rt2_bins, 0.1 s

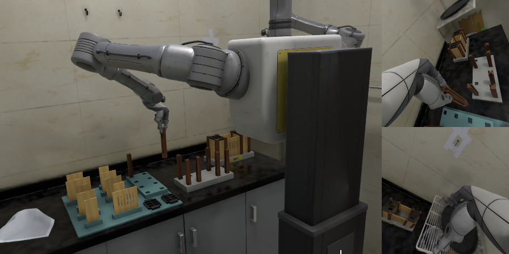R 634 -481 532, 0 0 -100, 99 -14 0, 104, tips 9 -10 133, 25 112 135, 7 113 135, -11 113 131. L 651 114 284, 0 1 -100, -58 81 1, 4, tips 16 -36 134, 17 -65 136, 7 -48 67, -11 -47 60. Base. Camera -608 692 647, 84 -48 -25, -51 -86 -5

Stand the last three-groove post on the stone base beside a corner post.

0 128 128 128 128 128 128 0 128 128 128 128 128 128 128 128 128 128 128 128 126 111 132 127 128 150 255 128 128 128 128 128 128 128 128 128 128 128 128 128 128 128
